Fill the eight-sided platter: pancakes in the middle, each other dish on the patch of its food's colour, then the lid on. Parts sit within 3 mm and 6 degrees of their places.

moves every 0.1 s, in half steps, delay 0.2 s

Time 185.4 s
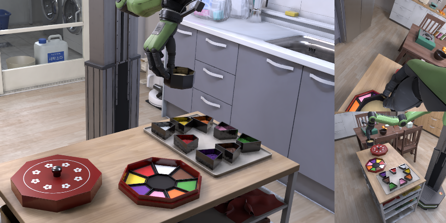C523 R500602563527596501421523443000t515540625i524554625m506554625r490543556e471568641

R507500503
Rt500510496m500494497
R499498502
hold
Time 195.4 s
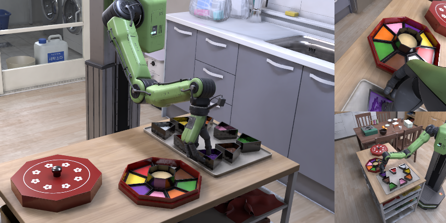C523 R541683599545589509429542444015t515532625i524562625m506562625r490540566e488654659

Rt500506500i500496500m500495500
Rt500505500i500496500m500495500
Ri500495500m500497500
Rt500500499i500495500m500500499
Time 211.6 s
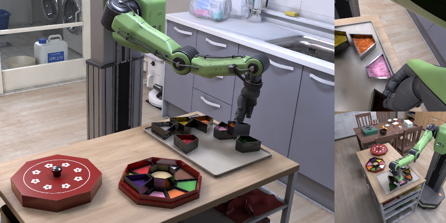C523 R574670643473586456530551581000t515540625i524554625m507554626r490543556e523629679

R525496544498568484500
R523496535500568483500
R518494526502568484500
R514494519504568484500
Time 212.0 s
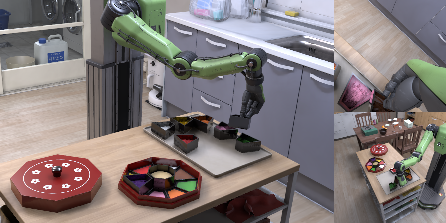C523 R580670653464588470569547556000t515540625i524554625m507554626r490543556e523636685

R509494510506566485500
R506496500506566485500
R501496492508568486500
R498496484508568484500
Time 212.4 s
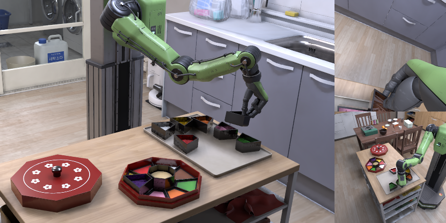C523 R582669656465593491591536518000t515540625i524554625m507553626r490543556e521642688

R491496473508568486500
R485500462510566487500
R477500450509568488500
R469502438508568490500
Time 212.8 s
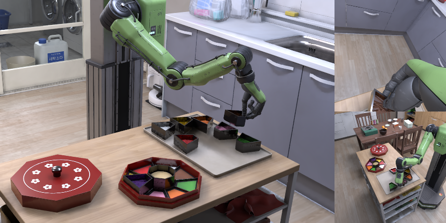C523 R581668652476596511593526475000t515540625i524554625m507553626r490543556e516648687

R458502426506568491500
R448506413505568493500
R438506400504566495500
R430506393501564498500
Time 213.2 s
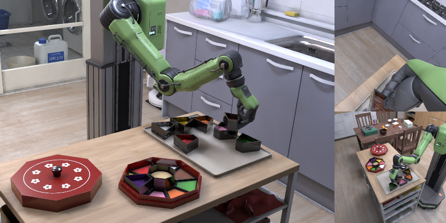C523 R573669638492597525572523435000t515540625i524554625m507554626r490543556e508652680

R422504392500560500500
R420504393500558500500
R416502396498554499500
R416498398496552500500
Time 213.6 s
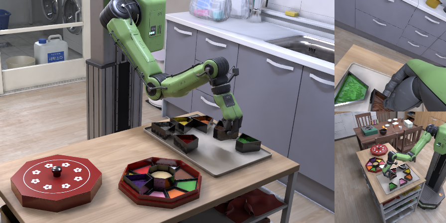C523 R559670616504596526538523410000t515540625i524554625m507553626r490543556e498652668

R417496405496546500500
R424494414496542500500
R441496438496532499500
R460496460498522499500
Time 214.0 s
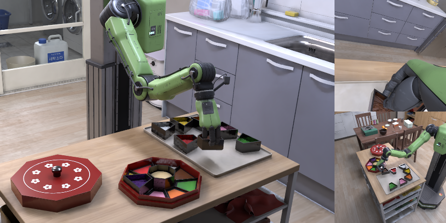C523 R543670596513597521505521402000t515540625i524554625m507554626r490543556e488650658

R478498480
hold
hold
R500498500500500500500
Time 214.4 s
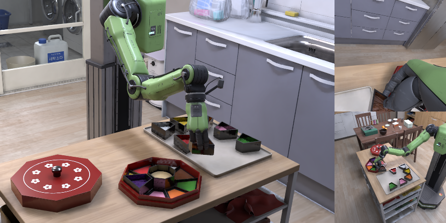C523 R537670591515597519495520402000t515540625i524554625m507554626r490543556e485648656

hold
B500500504
R499500502 B500500512
B500500521
B500500530
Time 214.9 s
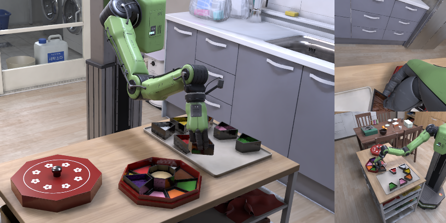C523 R538669591515597519496520402000t515540625i524554625m507554626r490543556e486648656

R504500501 B500500538
B500500546
B500500553
R502498501 B500500559
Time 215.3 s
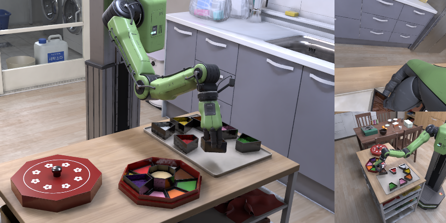C523 R554670598513597520505520402000t515540625i524554625m507554626r490543556e497648658

B500500566
R501498503 B500500571
Rt500510497 B500500576
B500500579
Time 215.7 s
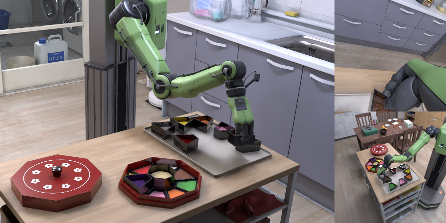C523 R577670613510597522520520404000t515540625i524554625m507554626r490543556e510648663

B500500583
B500500585
R501500503 B500500587
B500500588
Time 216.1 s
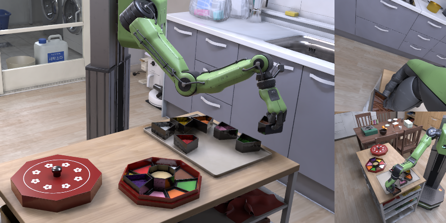C523 R611670646504597524544520412000t515539625i524554625m507553626r490543556e536648679

R501498503 B500500587
B500500585
B500500583
B500500581
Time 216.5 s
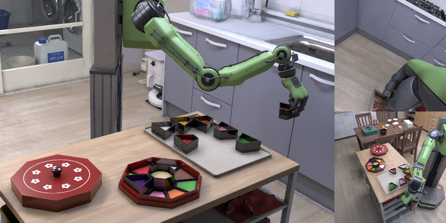C523 R635670685498597524564520426000t515539625i524554625m507553626r490543556e554648698

B500500576
B500500571
B500500566
R500500500 B500500560
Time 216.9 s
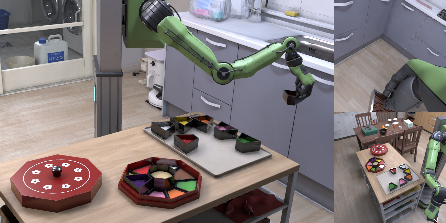C523 R648670724492597523579520442000t515539625i524554625m507553626r490543556e566648719

R500500500t501510497i498494498 B500500553
B500500545
R499498497 B500500537
B500500529
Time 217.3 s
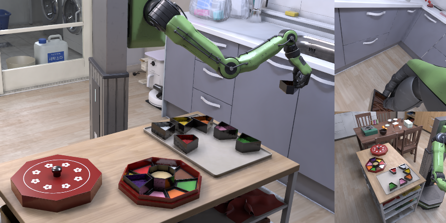C523 R651670755489597521588520456000t515539625i524554625m507553626r490543556e571648734

B500500521
B500500512
R500498500 B499500504
B493500500
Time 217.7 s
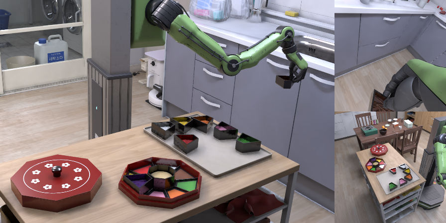C523 R651670768487597520591520463000t515539625i523553625m507553626r490543556e572648740

B483500499
R496498499 B473500500
B463500500
R496496499 B455500500
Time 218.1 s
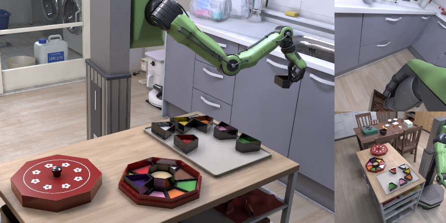C523 R648670767487597520591520463000t515539625i523553625m507553626r490543556e567648738

B447500500
B440500500
B435500500
B431500500
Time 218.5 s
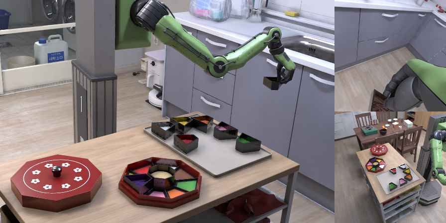C523 R631670758487597520591520463000t515539625i523553625m507553626r490543556e549648728

B429500500
B427500500
B428500500
Ri499495498m499495498 B430500501
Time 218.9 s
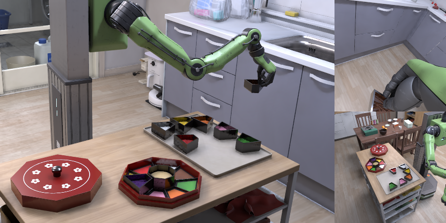C523 R605670744487597520591520463000t515539625i523553625m507553626r490543556e523648714

B434500501
B438500500
B445500500
B453500500
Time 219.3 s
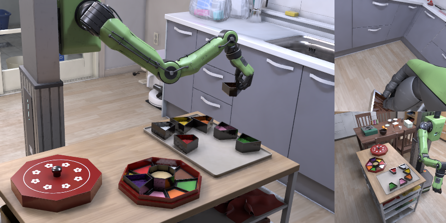C523 R580669730487597520591520464000t515539625i523553625m506553626r490543556e499648700

B461500500
B470500500
B479500500
B490500500
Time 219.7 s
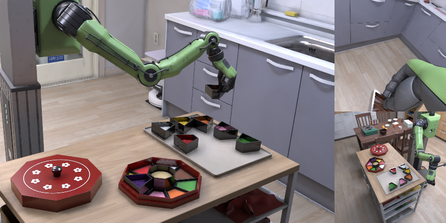C523 R564669720487597520591520464000t515539625i523553625m506553626r490543556e484648692

B497500496
B501500488
B500500475
R499498497 B500500463
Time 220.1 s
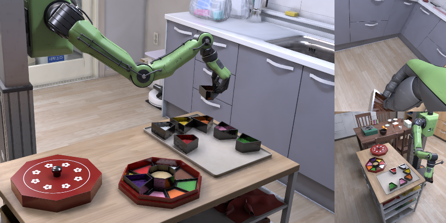C523 R560670718487597520591520463000t515539625i523553625m506553626r490543556e482648689

R498498495 B500500452
B500500442
B500500434
R500498500 B500500428
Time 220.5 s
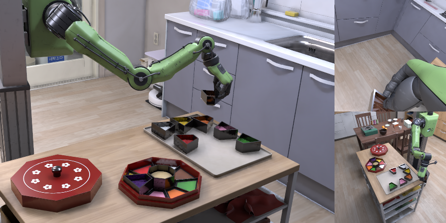C523 R560670697490597521586520453000t515539625i523553625m506553626r490543556e478648676

Rt500510497 B500500423
B500500420
R498500499 B500500418
B500500418
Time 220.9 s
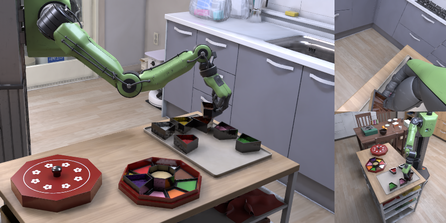C523 R555670664494597523576520438000t515539625i523553625m506553626r490543556e472648660

B500500419
B500500424
R500498500 B500500429
R500498500500500500500 B500500437
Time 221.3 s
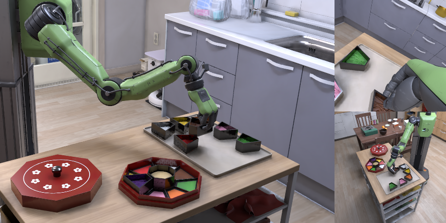C523 R537670619500597524557520420000t514539625i523553625m506553626r490543556e454649636

R499498502 B500500446
B500500456
R501500503 B500500467
B500500479
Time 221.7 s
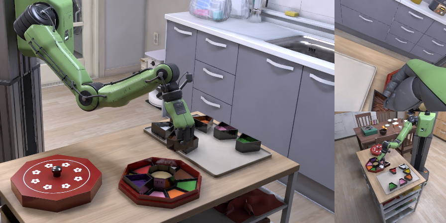C523 R519670593504597524543520412000t514539625i523553625m506553626r490543556e441649624

B501500491
R501498503 B508500498
B523500501
R504502500 B538500501
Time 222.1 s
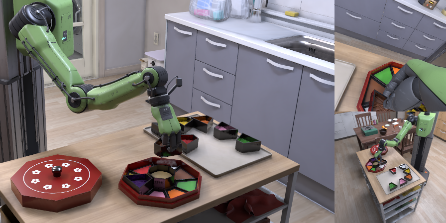C523 R513670586505597523538520410000t514539625i523553625m506553626r490543556e439648622

B547500500
B544500500
B533500500
hold
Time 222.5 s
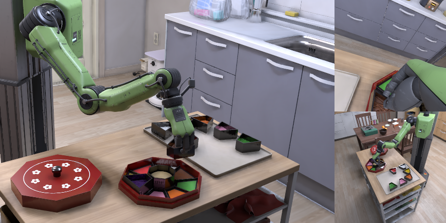C523 R528670582505597524538520410000t514539625i523553625m506553626r490543556e455648617

hold
hold
hold
R504502500500500500500
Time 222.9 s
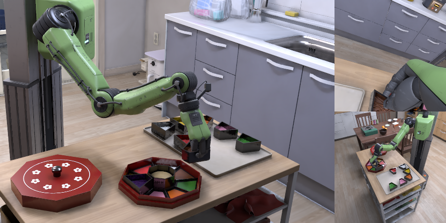C523 R534670580505597524538520410000t514539625i523553625m506553626r490543556e459648616

hold
hold
hold
R481500493500504504500
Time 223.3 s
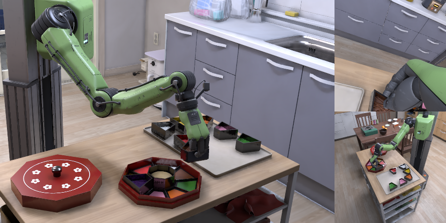C523 R534670580505597523538520410000t514539625i523553625m506553626r490543556e458648616

R468500483501506509500
R461498474500512506500
R465494473496514500500
R477496482496510499500
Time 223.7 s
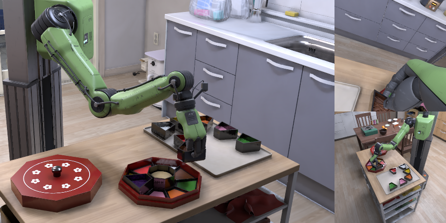C523 R529670578503597523534521408000t514539625i523553625m506553626r490543556e456649614

hold
hold
hold
R500516500
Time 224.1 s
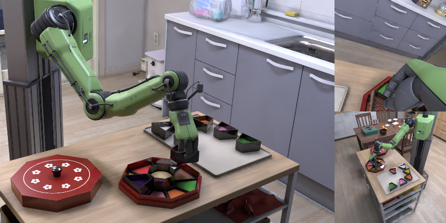C523 R526669575505598521529519406000t514539625i523553625m506553626r490543556e454650613

R501532498
R502548501
R502550501501502498500
R499544502
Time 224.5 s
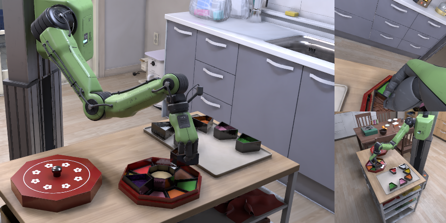C523 R526673574505598521529519406000t514539625i523553625m506553626r490543556e453652613

R499532502
R500522500
R500518500
R500512500
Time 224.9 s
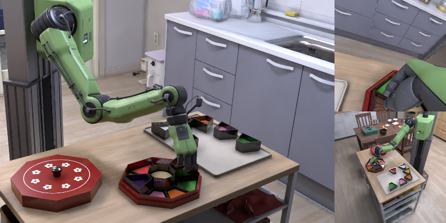C523 R526682575506597522528519406000t514539625i523553625m506553626r490543556e451654615

hold
hold
Rt500505499i500498499m500497499
Rt500499500i500499500m500499500
